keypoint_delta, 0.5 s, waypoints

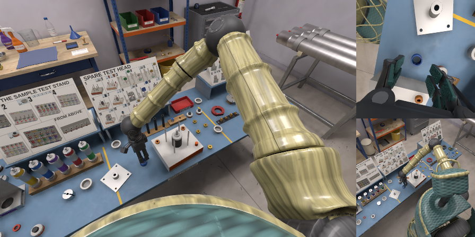R -196 771 444, 1 100 0, -55 0 83, 63. Head -16 48. Camera 885, 0 74 67, 100 0 0

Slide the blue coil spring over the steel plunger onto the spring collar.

R500542499498500502498498502
